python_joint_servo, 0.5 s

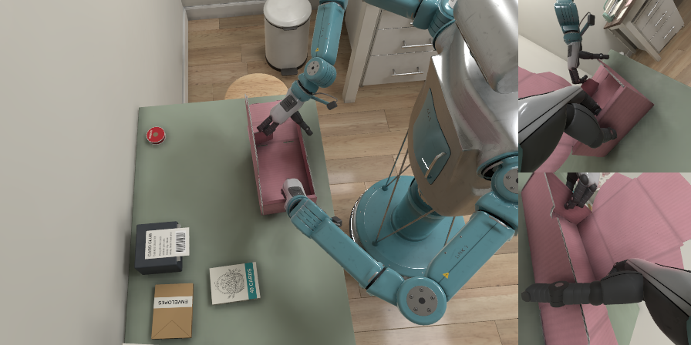R joints 102 44 -113 116 28 -49 63, 549 -134 52, 29 -9 -95, 79 58 19, 71, tips 94 -17 87, 23 66 97, 5 71 103. L joints 77 44 -76 96 93 -49 -46, 536 108 45, 23 -8 -97, -7 99 -10, 2, tips 14 -31 124, 17 -48 122, 6 -46 60. Torso joints 245. Base. Camera 603 563 1143, 0 -45 -89, -100 8 -4
right.servo_j([1.788, 0.763, -1.976, 2.031, 0.494, -0.854, 1.100])
right.gripper.move(0.071)
right.move_thumb(0.094, -0.017, 0.087)
right.move_index(0.023, 0.066, 0.097)
right.move_middle(0.005, 0.071, 0.103)
left.servo_j([1.347, 0.760, -1.326, 1.681, 1.619, -0.850, -0.810])
left.gripper.move(0.002)
left.move_thumb(0.014, -0.031, 0.124)
left.move_index(0.017, -0.048, 0.122)
left.move_middle(0.006, -0.046, 0.060)
torso.move(0.245)
base.move(0.000, 0.000, 0.000)

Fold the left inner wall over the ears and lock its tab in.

right.servo_j([1.787, 0.765, -1.973, 2.032, 0.491, -0.856, 1.100])
right.gripper.move(0.070)
right.move_thumb(0.094, -0.017, 0.088)
right.move_index(0.023, 0.066, 0.096)
right.move_middle(0.004, 0.068, 0.103)
left.servo_j([1.338, 0.762, -1.312, 1.679, 1.628, -0.853, -0.819])
left.gripper.move(0.000)
left.move_thumb(0.019, -0.065, 0.109)
left.move_index(0.022, -0.028, 0.110)
left.move_middle(0.006, -0.045, 0.063)
torso.move(0.244)
